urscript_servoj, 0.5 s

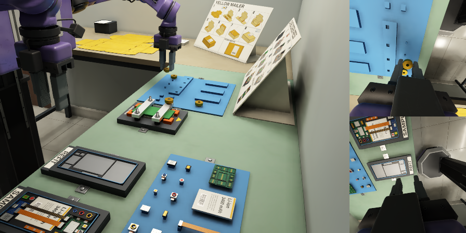R joints 146 71 42 131 74 102 -70, 380 -268 157, 0 0 -100, -100 0 0, 33. L joints 116 75 57 121 -60 -96 -20, 424 314 72, 1 0 -100, -100 6 0, 27. Torso joints 698. Base. Camera 785 -702 411, -27 85 -46, 95 32 4
servoj([2.5461, 1.2351, 0.7314, 2.2843, 1.2984, 1.7735, -1.2140]) # right
rq_move(165) # right
servoj([2.0238, 1.3126, 0.9983, 2.1117, -1.0414, -1.6778, -0.3564]) # left
rq_move(182) # left
set_torso([0.698])
set_base([0.000, 0.000, 0.0000])

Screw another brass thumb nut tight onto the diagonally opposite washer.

servoj([2.5456, 1.2356, 0.7310, 2.2847, 1.2978, 1.7726, -1.2137]) # right
servoj([2.0587, 0.8937, 0.9667, 2.0730, -0.9655, -1.4872, 1.0224]) # left
rq_move(255) # left
